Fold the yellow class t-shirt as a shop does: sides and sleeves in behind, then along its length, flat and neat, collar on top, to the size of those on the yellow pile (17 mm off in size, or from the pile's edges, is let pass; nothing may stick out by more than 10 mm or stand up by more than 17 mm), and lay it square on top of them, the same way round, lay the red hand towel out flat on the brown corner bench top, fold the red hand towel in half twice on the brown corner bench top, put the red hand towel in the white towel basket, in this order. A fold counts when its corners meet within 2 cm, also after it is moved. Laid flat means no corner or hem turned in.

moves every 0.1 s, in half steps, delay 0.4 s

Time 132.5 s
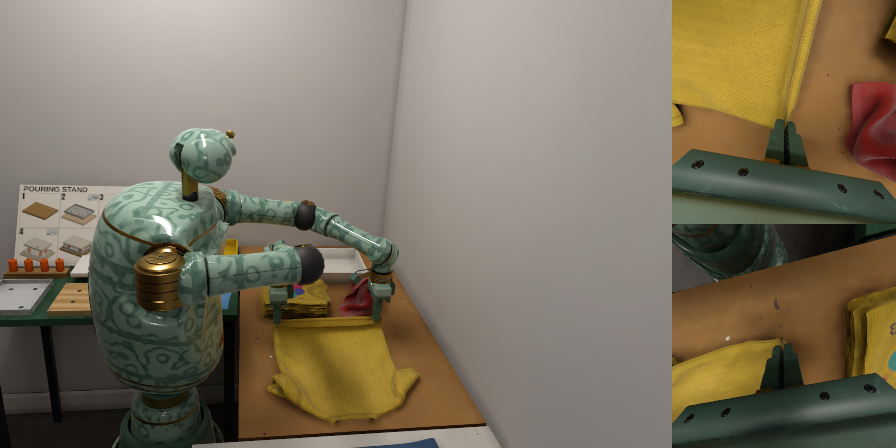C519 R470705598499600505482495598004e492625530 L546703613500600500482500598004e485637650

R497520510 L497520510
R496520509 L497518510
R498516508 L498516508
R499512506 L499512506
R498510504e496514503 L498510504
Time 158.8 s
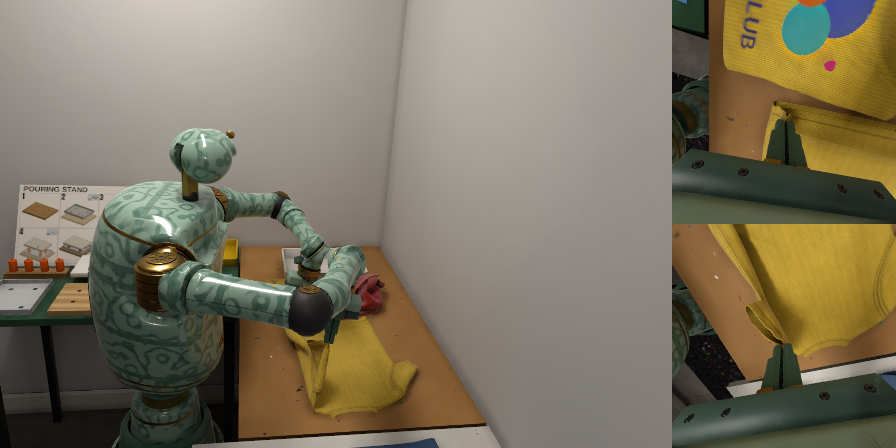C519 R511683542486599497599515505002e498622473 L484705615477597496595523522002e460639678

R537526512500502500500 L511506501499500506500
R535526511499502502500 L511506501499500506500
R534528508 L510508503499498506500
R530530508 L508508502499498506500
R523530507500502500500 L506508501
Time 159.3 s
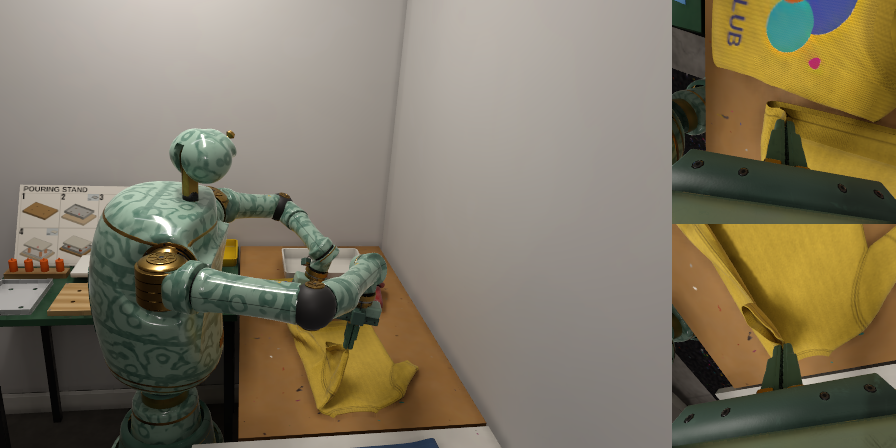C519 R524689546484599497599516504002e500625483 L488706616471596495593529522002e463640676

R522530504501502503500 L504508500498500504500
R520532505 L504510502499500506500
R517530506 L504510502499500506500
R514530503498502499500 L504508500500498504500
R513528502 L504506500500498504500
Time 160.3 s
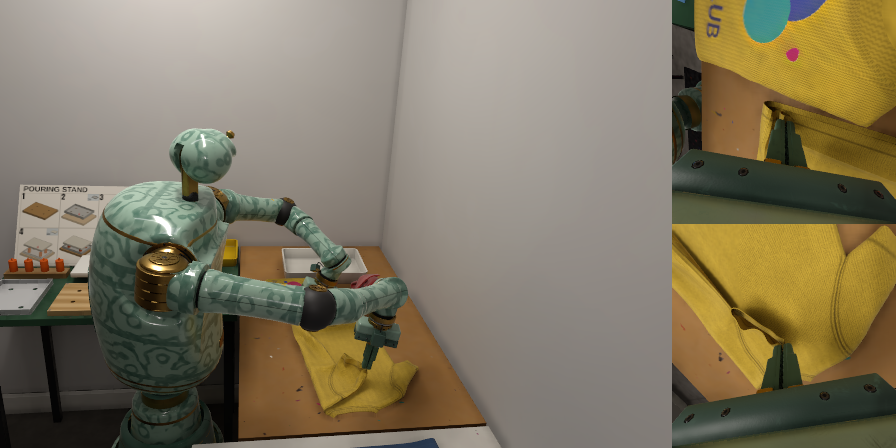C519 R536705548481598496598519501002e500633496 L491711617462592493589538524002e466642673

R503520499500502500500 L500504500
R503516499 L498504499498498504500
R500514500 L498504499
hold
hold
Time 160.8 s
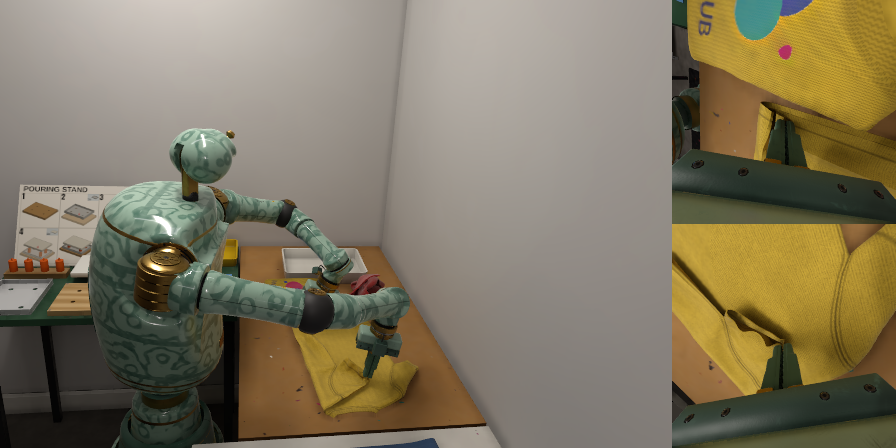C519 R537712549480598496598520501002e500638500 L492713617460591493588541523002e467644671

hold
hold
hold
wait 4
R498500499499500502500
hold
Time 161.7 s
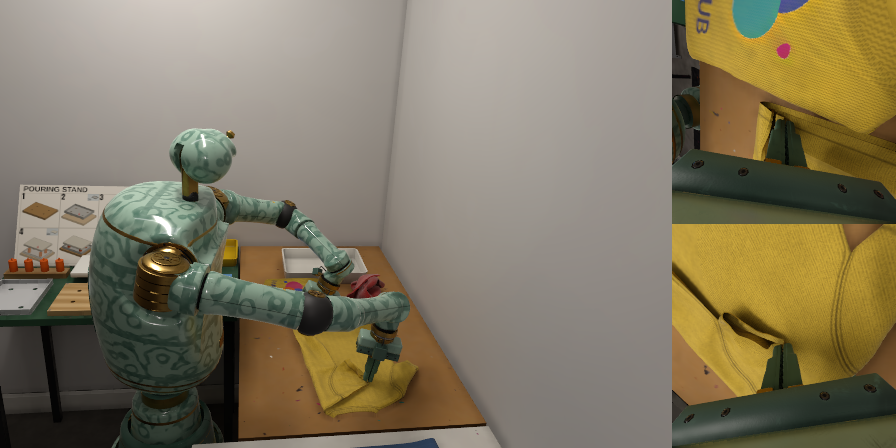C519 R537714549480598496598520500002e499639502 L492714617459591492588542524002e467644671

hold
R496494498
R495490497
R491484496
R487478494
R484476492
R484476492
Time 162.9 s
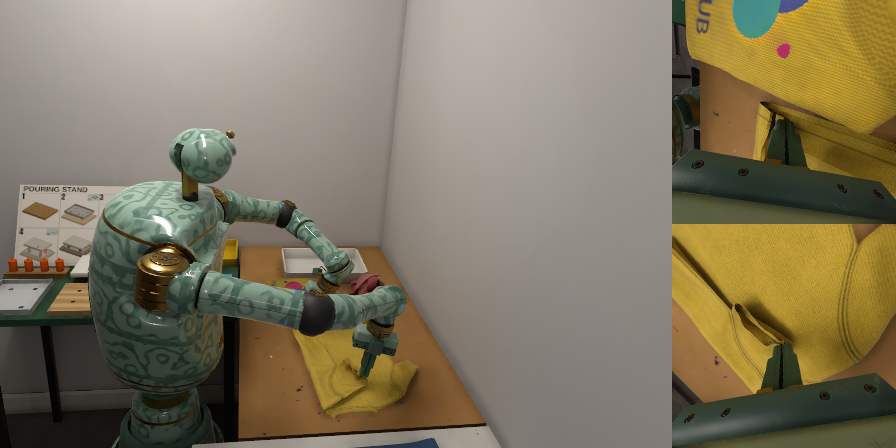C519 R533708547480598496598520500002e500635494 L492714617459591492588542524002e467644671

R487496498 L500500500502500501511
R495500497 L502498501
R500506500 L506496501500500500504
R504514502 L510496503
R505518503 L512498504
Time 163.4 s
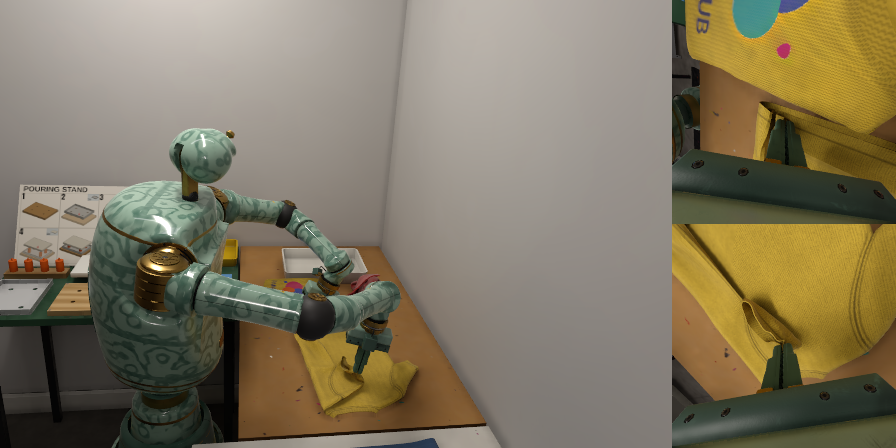C519 R529706545480598496598520500002e500635490 L492714617459591492588542524002e467644671

R507520504 L511500501
R507522504 L511500501501500498504
R507520504 L513500502500500496500
R506518501 L512498504501500494500
R504512502 L512500504501500494500
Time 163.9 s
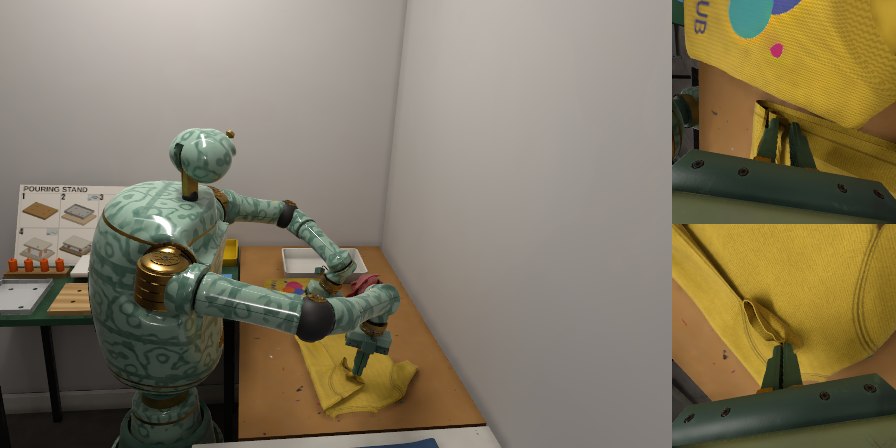C519 R530709546479598496598521500002e500637491 L494713618459591492588542524016e468644670

R504508502 L513500502501500494500
L513500502501500494500
L512500504
L512500504500500496500
L513500504501500494500
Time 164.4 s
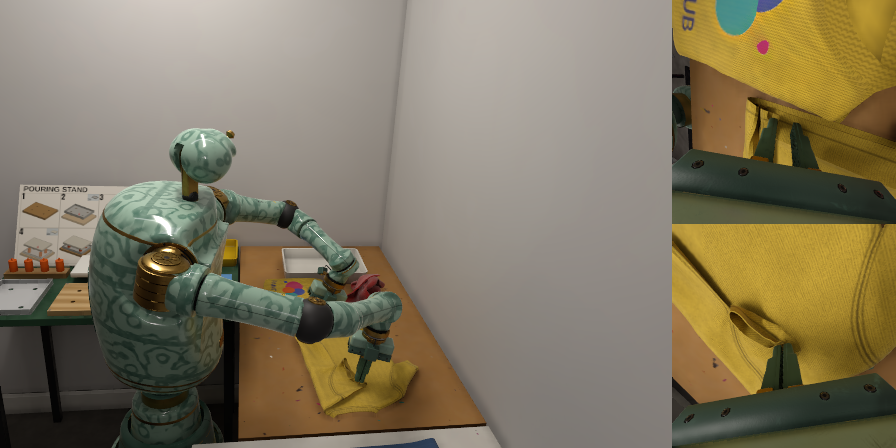C519 R531713546479598496598521500002e499639494 L497713619462592493589539524020e468644670

L513500504
L512500504502500496500
L510498503501500494500
L508496502
L505490503500500496500
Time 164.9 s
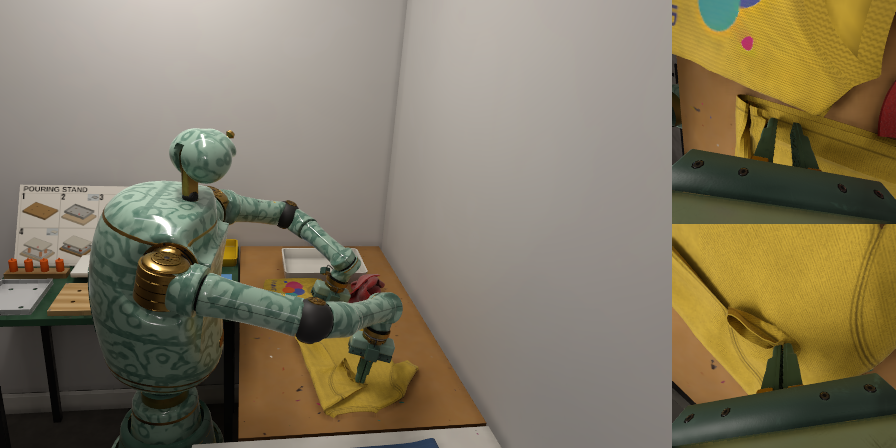C519 R532714546479598496598521501002e499640494 L501714619466594493591534524020e469644670

L506482501501500494505
L506474501503500495500
L504470500503500495500
L502472501
L502480501499500497500
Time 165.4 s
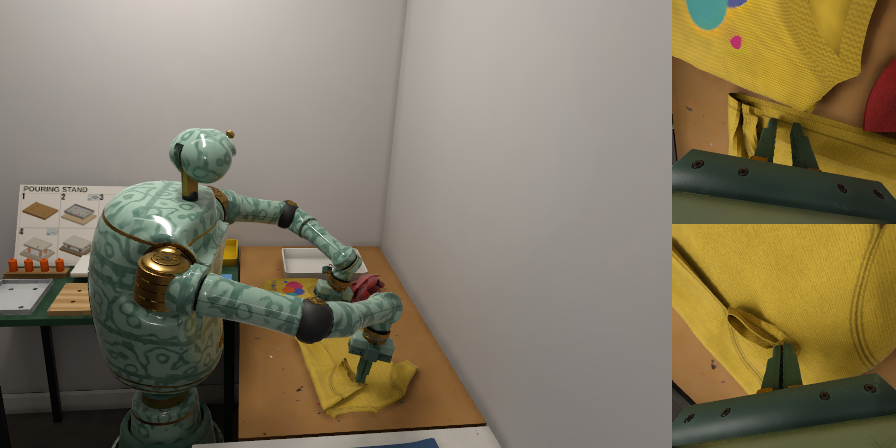C519 R532714546479598496598521500002e499640494 L504713620470595494592530524020e469643670

L500490500
hold
hold
L498498499501500498500
L493498496502500496500
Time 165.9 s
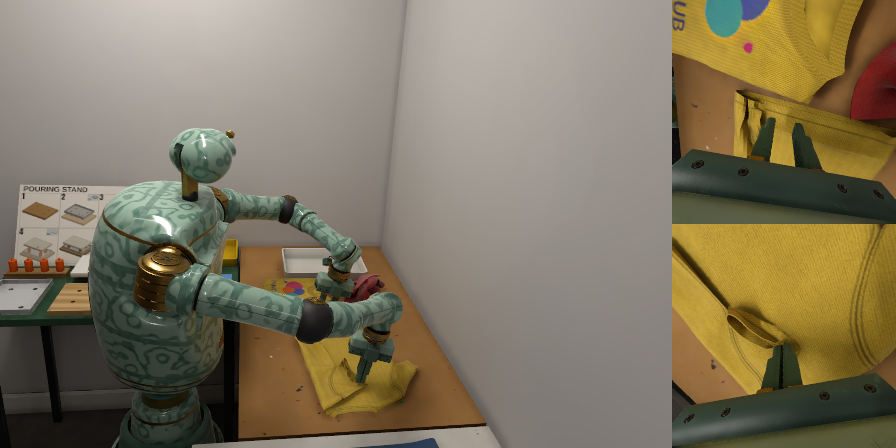C519 R532714546479598496598521500002e499640494 L505706620475597495593526525025e468640671

L485498495502500492496
L476500490502498487500
L468500488504496484497
L464502487505496480500
L462502486505496480500
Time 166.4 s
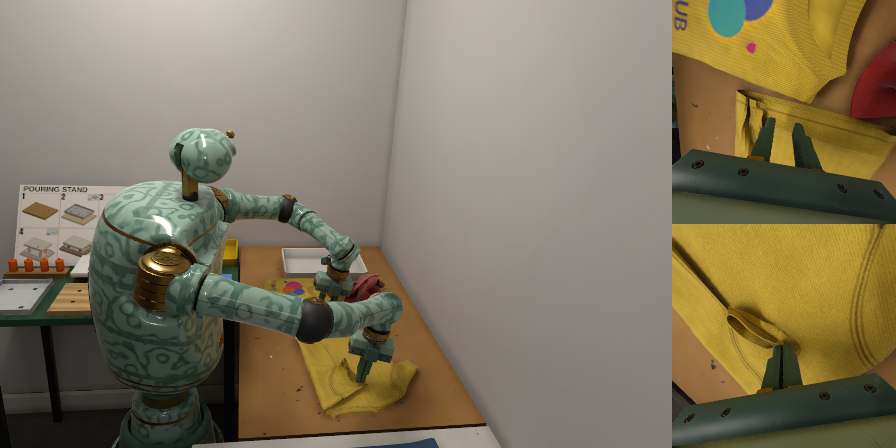C519 R532714546479598496598521500002e499640494 L504706620476597496594524525025e468639672

L467502486504498484500
L474502489502498487500
L482504491502500492500
L487506494500500496497
L491510496500500496497
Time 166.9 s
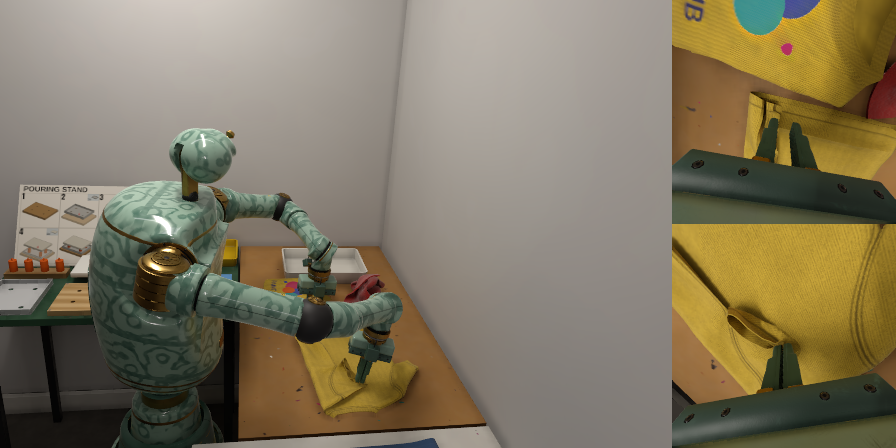C519 R532714546479598496598521500002e499640494 L495707616494600499596506528018e462640677

L491514496
L493514496501500498500
L496512498
L498512499
L498512499
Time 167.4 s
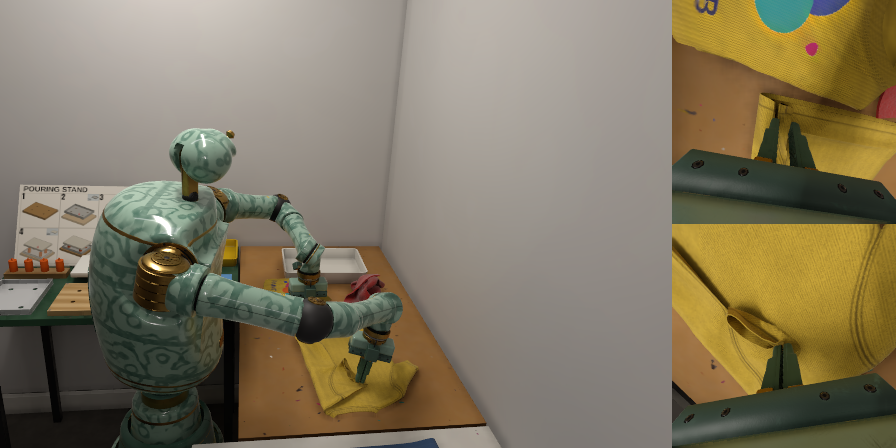C519 R532714546479598496598521500002e499640494 L491709614499600500596501529015e460641677

L498510499
L498510499
L500510500
L500508500
L498504499
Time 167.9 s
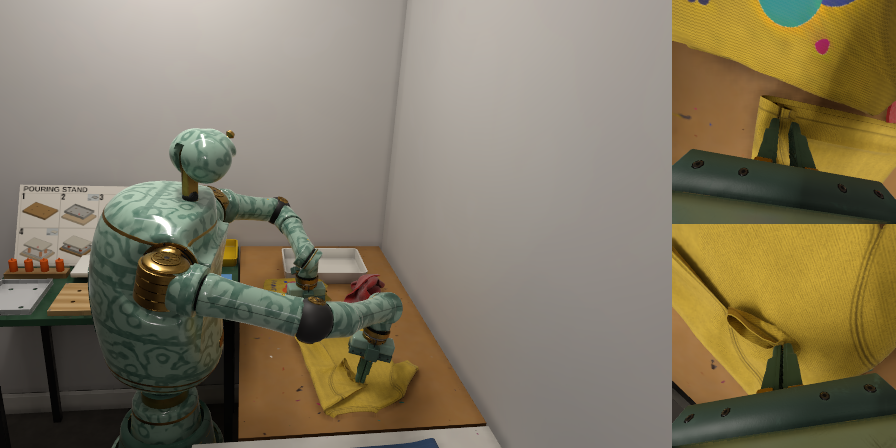C519 R532714546479598496598521500002e499640494 L491712614500600500596500529015e460643677

L498504499
hold
hold
hold
hold
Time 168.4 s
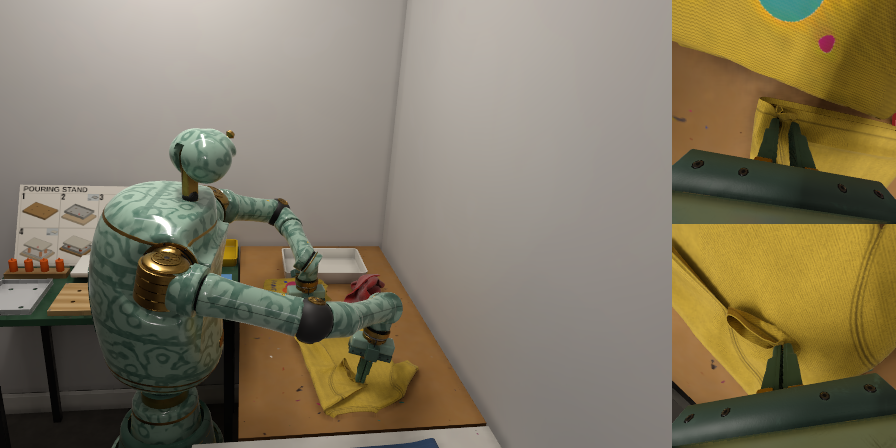C519 R532714546479598496598521500002e499640494 L491714614500600500596500529015e460645676

L500502500
L500504500
L498504499
hold
hold
L500502500500500500497
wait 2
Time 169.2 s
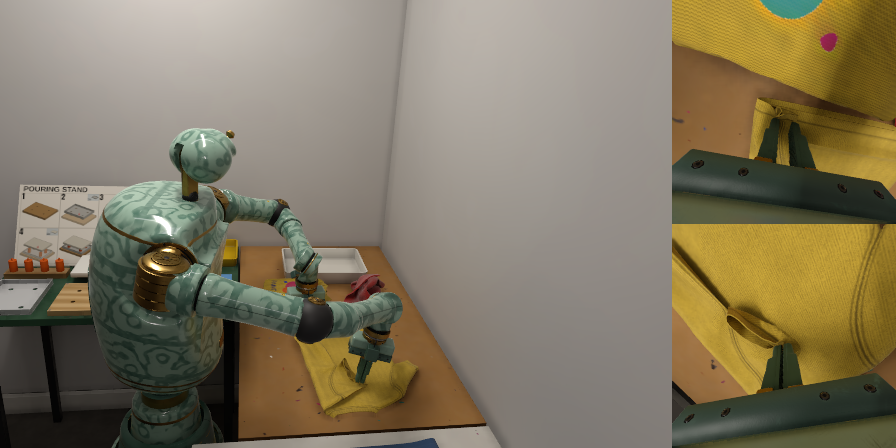C519 R532714546479598496598521500002e499640494 L491715614500600500596500528015e460645676

hold
L499500502500500500497
L499500502500500500497
L500500500
L500500500501500498497
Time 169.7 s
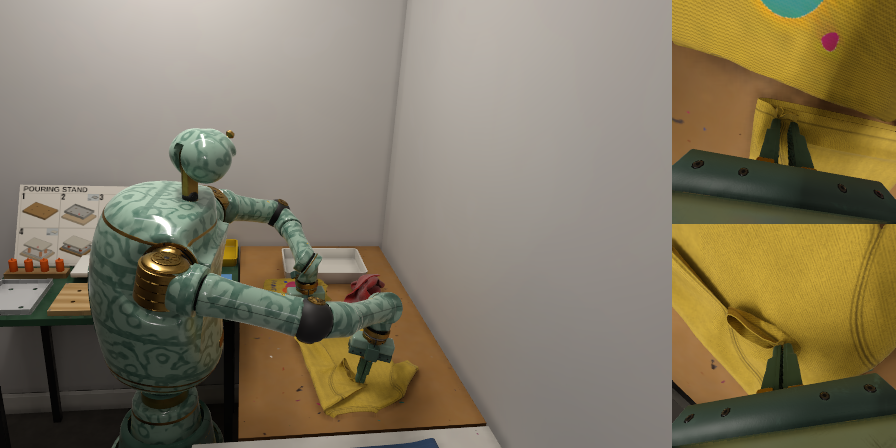C519 R532714546479598496598521500002e499640494 L491716614500600500596500528012e460645676

hold
L500500500500500500505
hold
hold
L498500499500500500495
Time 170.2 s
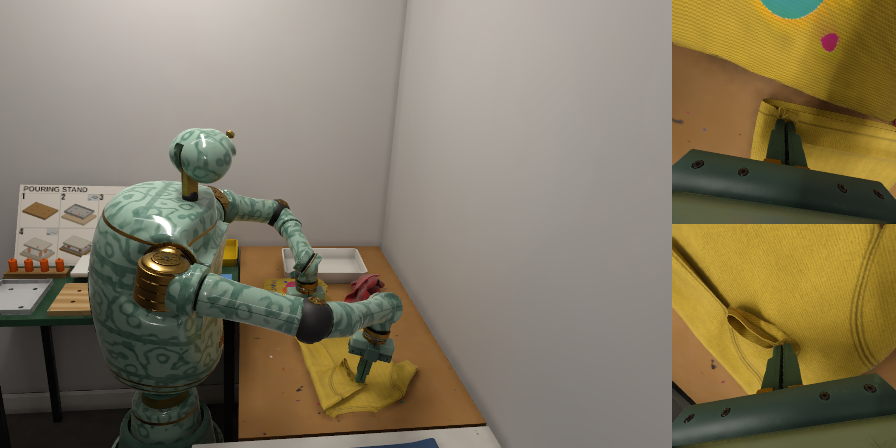C519 R532714546479598496598521500002e499640494 L491715614500600500596500528002e460645676

hold
hold
hold
hold
hold
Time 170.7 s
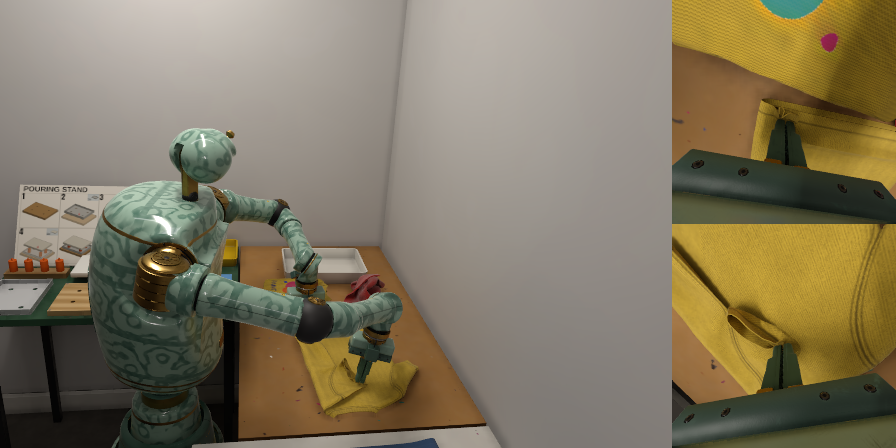C519 R532714546479598496598521500002e499640494 L491715614500600500596500528001e460645676

R496494500501500498500 L500498500
R494488499 L500496500499500502500
R488478496501498498500 L498492499498500504500
R484472496501498498500 L497488501497500505500
R480464495501498498500 L499486502499500506500
R478460496502498496500 L500484500499500506500
R476458495502498496500 L500482500499500506500
R474458494500498496500 L498480499499500506500
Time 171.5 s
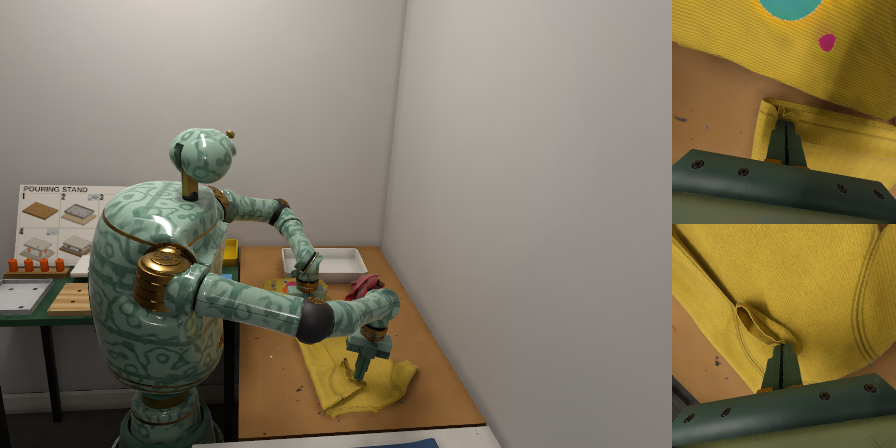C519 R529710546481598496598519502002e500637490 L491714614497600499596503528001e460644677

R473462496500498496500 L498482499
R473466496502498496500 L500484500
R474470494501498498500 L497486501
R474472494501498498500 L496486500
R476472495502498496500 L494484499
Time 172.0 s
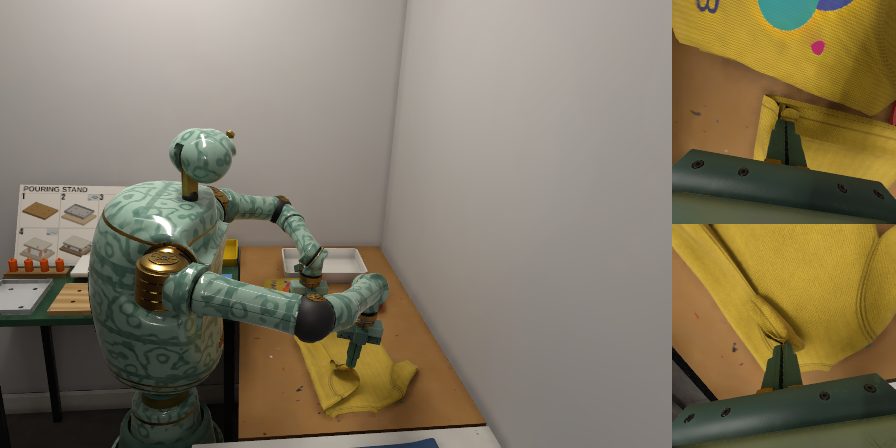C519 R524700545486599497599515504002e500632484 L491710614492600498596508529001e461642676

R474472494500498496500 L492484498501500498500
R473474491500498496500 L492484498502502496500
R472474493502498496500 L489484499502502496500
R472476493502498496500 L487484498500500496500
R470478492500498496500 L487486498501500494500
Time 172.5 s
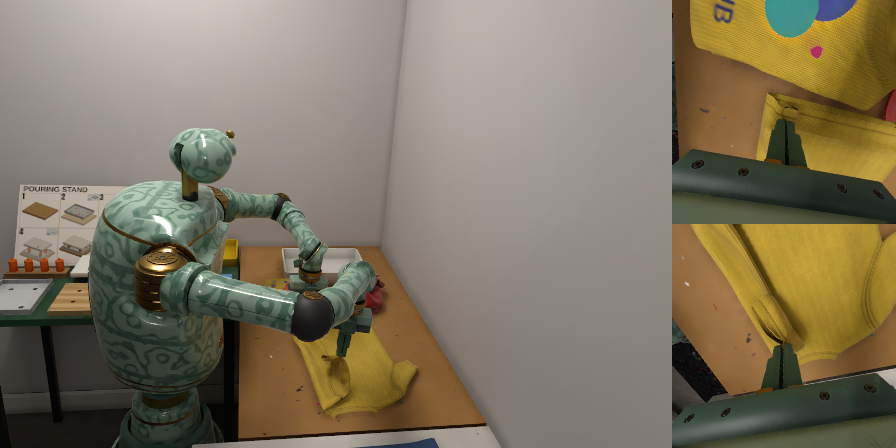C519 R517692543489599498599511506002e499628477 L490706614493600498596508529001e461640677

R469480491500498496500 L486488497501502494500
R469482491 L486490497
R469488491501498498500 L487492498502500496500
R468494493500496496500 L487494498502500496500
R464498491501496494500 L486498497500500496500
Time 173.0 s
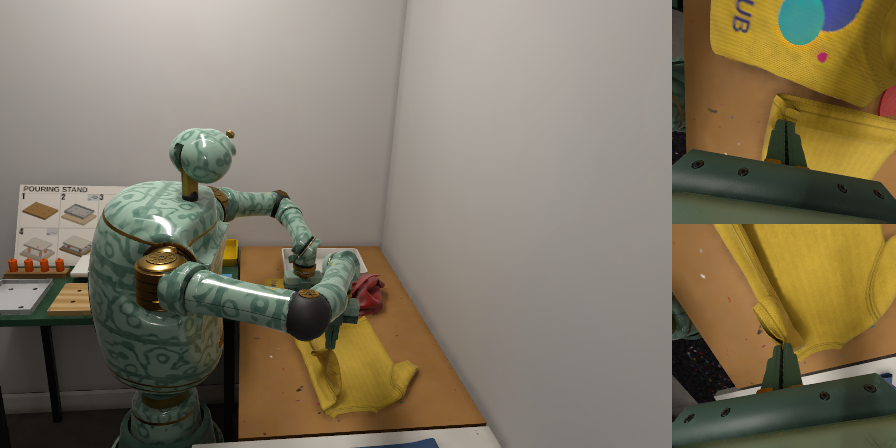C519 R509685541494600499600506508002e497623471 L486702613498600499596502527001e460638679

R461500489501498494500 L484498496
R454502489502496496500e493512483 L480500495502500496500
R451504487500496496500 L480500495502500496500
R451506487501496494500 L480500495
R453506488501496494500 L479498496499500497500
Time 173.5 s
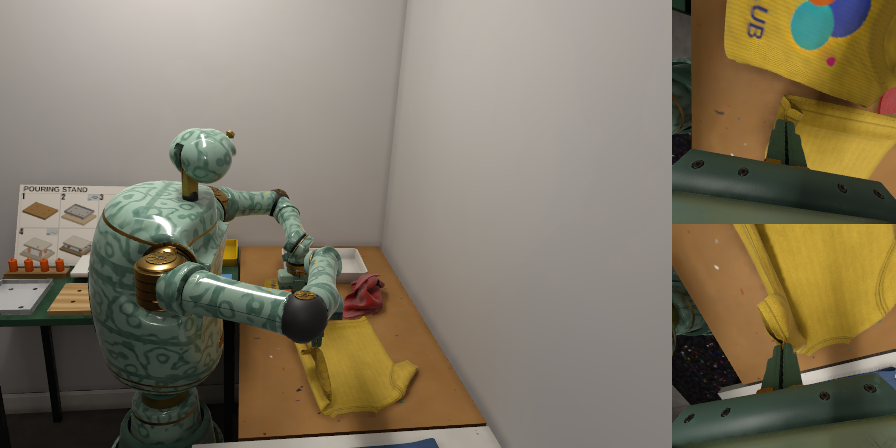C519 R501683539498600499599502510002e496622467 L483701613501600500596499527001e459637679

R454508489 L479498496500500496500
R462506490499498497500 L484500496
R472504493499498497500 L488500496501500498500
R482502496501498498500 L493500496
hold
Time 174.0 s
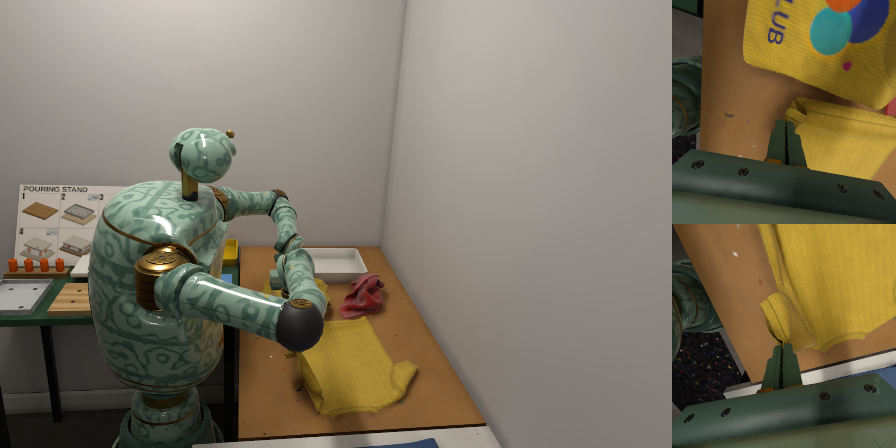C519 R488685535504600500599496514002e495625463 L478701611504600500596496527001e458638680

R496500498
hold
hold
hold
hold
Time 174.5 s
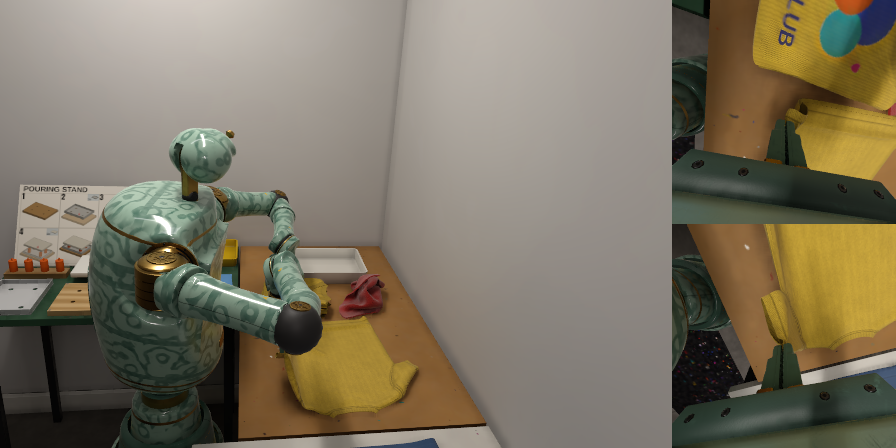C519 R483686534505600501599495515002e494625463 L476701611505600501596495527001e458638680

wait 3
R504498502
R510498503499502502500 L502498501499500502500
R518500504499504502500 L507500504500500504500
R525500508500504504500 L510500503499500506500
R531500509499506506500 L513500502499500506500
R536498509499506506500 L514498503498500508500
R539498511500506504500 L513500504498500508500
R539498512499508506500 L513500504497500510500
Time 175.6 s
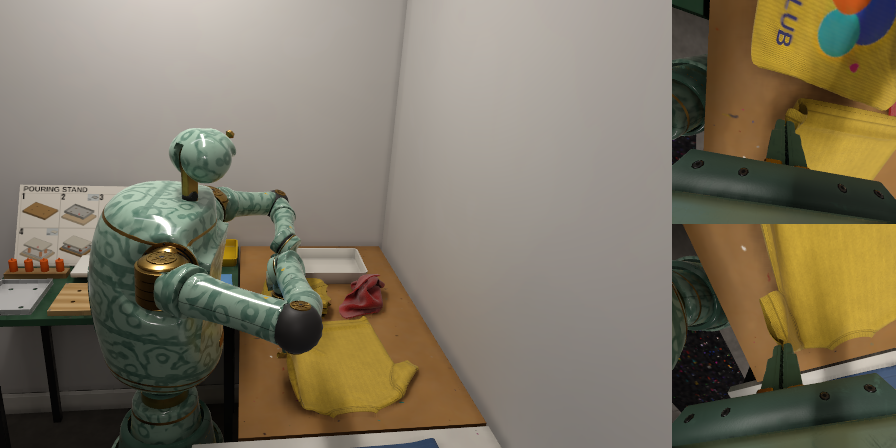C519 R485686534504600500599496514002e494625463 L477701611503600501596497527001e458638680

R537498512499508506500 L514500503497500510500
R537500512499506506500 L514500503498500508500
R534502508500506504500 L513502504498500508500
R531502509498508504500 L513502504497500510500
R531506509497508505500 L514504503499500511500
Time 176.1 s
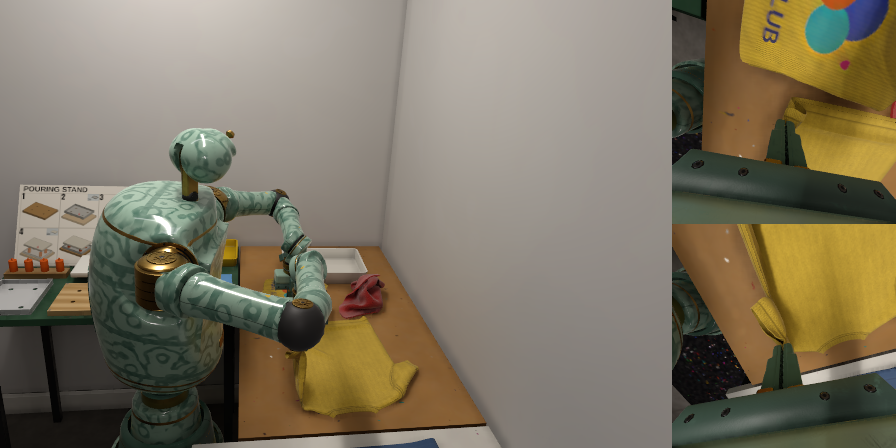C519 R496686538497600499600504507002e496625466 L481701612495600499596505527001e459637679

R531508509499508506500 L514504503499500511500
R530512508499508506500 L514504503497500510500
R530512508497508505500 L514506503497500510500
R531514509497508505500 L513508504498500513500
R531516509497508505500 L513508504498500513500
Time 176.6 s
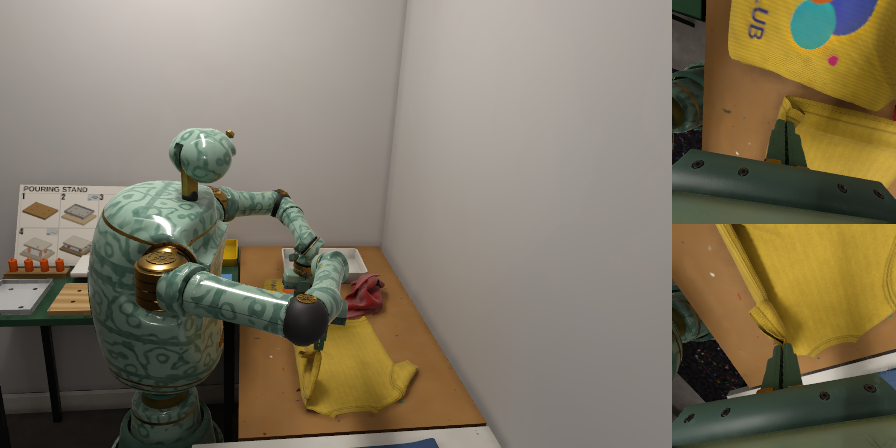C519 R505687540491600498600509500002e497626471 L485702613486599497595515527001e461638677

R530516508499506506500 L514506503497500510500
R526516506500506504500 L512506504497500510500
R525518508498508504500 L510508503499500511500
R528520507497508505500 L511510501499500511500
R528522507497508505500 L513510502496500512500
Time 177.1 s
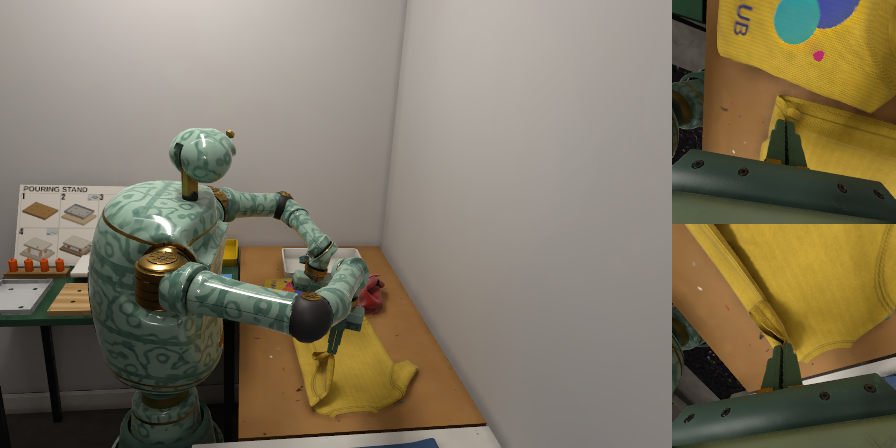C519 R513691542485599497599515493002e499627476 L489704614476597495593524527001e464638676

R525524508497508505500 L512512504496500512500
R523526507498508504500 L510512503499500511500
R521528506498506504500 L508512502499502511500
R520526505498506504500 L508510502498500508500
R518526504498506504500 L506510501498500508500
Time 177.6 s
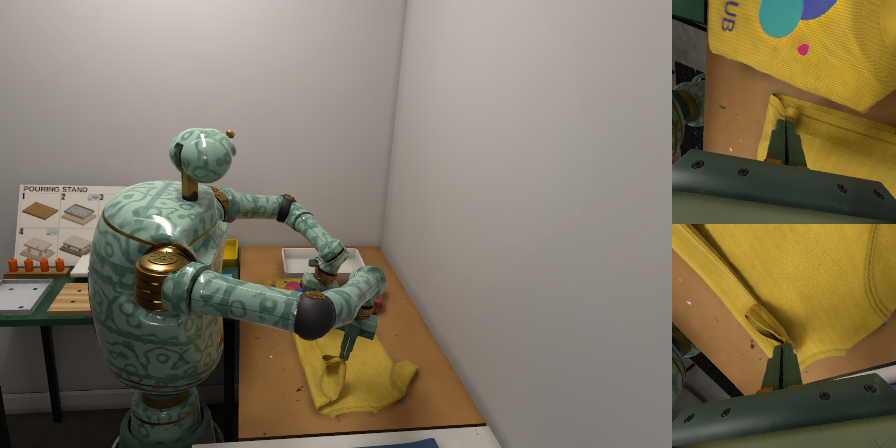C519 R521696544479598496597520487002e500630483 L492706615466594493590535526001e467640673

R515526505498506504500 L504510500499500506500
R513526504498504504500 L505512503499500506500
R512526504498504504500 L504510502499500506500
R512528504496504503500 L504510502499500506500
R510526503496504503500 L504510500500500504500
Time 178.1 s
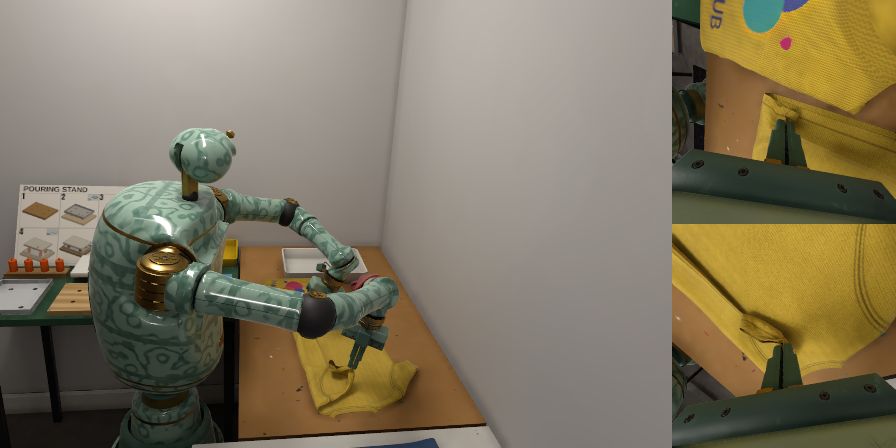C519 R527705546474597495595524480002e500635492 L495710616457590492586544525001e470642669

R507522504498504504500 L503508499498500504500
R505516503 L500504500
R504510502500502500500 L500502500499500502500
hold
L500500500
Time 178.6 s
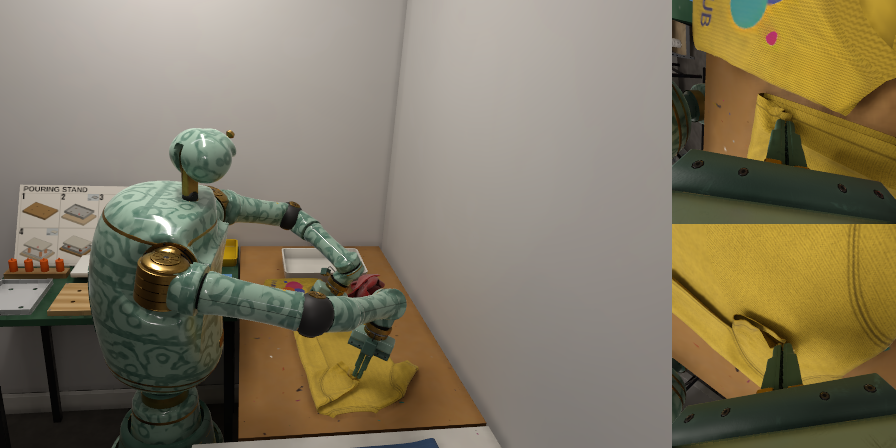C519 R530712547470595494593527475002e499639500 L496713616452587491584548525001e472644666

hold
hold
R503500499500500500511 L502500501500500500512
R505500498500500500514 L504500500500500500515
R508500497 L508498502
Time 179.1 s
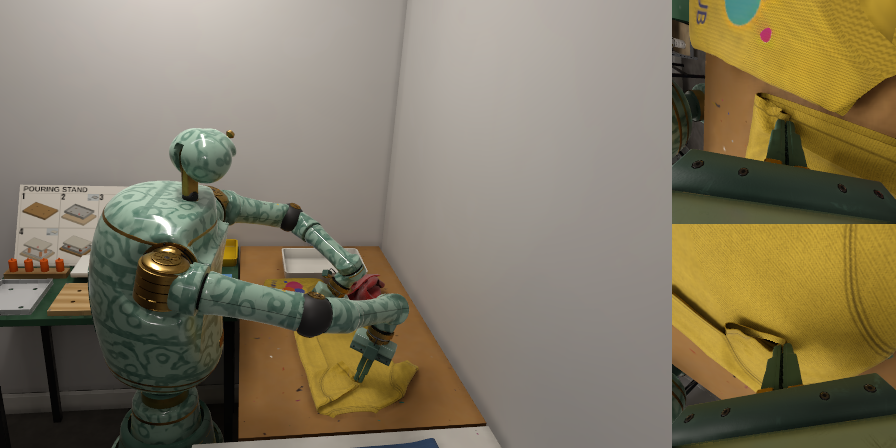C519 R531714548470595494593528474002e499640501 L497713616451587490583550525001e472645666

R511500496500500500503 L510498503500500500503
R513500497 L513498502
R512498499501498498500 L513496502501500498500
R513496500503496495500 L514494503502500496500
R514494498502496492503 L516494504501500494503
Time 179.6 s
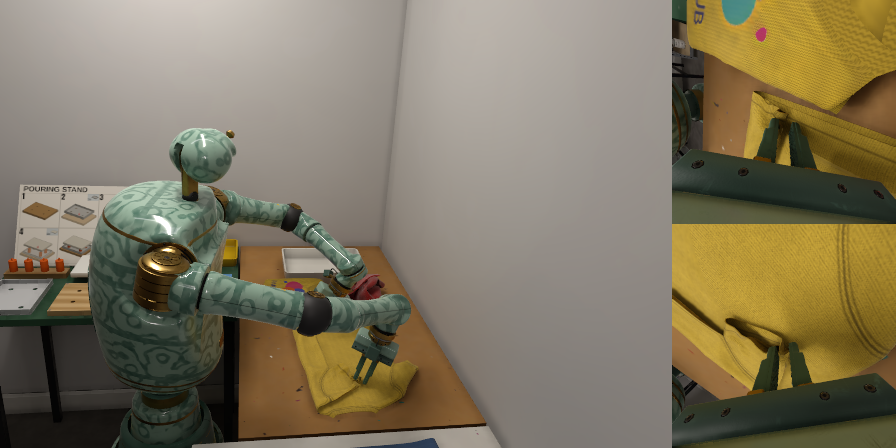C519 R532714547470595494593528475019e499640502 L498713617451587490583550525019e472645665

R513494497502496492500 L516492504501500494500
R510494498504494493500 L515490505501500494500
R506488501504490491500 L517486506502500492500
R504482502504488487500 L520482505502500487500
R500472504505486485500 L521476504504500484500
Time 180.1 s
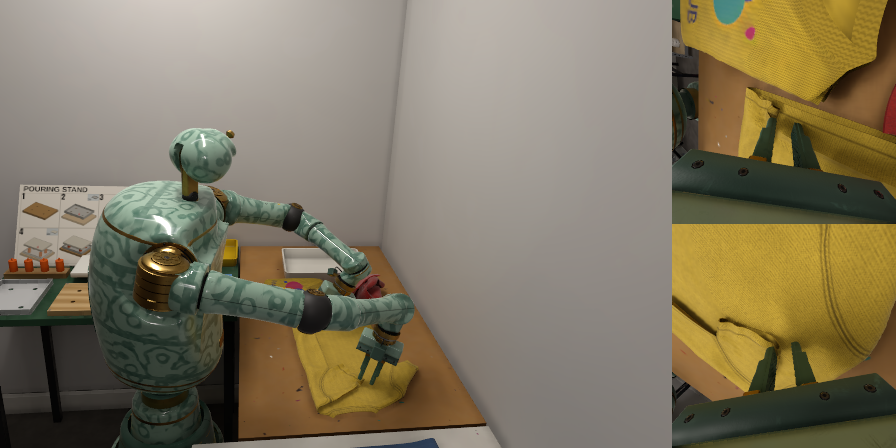C519 R536714547473596495594525477022e499640504 L502712618454588491585547525022e474644664

R499464506506484483500 L520472505504500482500
R499462506506482483500 L519472507504500482500
R499466506505482485503e502486470 L517474506502500483500
R500472504504488488500 L513480502502500487500
R498482504502492492500 L508484502502500492500
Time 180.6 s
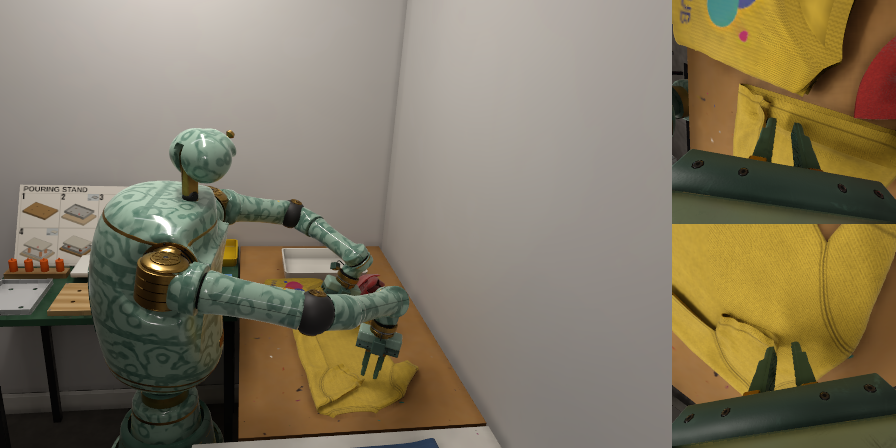C519 R537709548485599497598515489022e500637497 L508708619463593493589537526022e473641666

R499490502
hold
hold
hold
hold
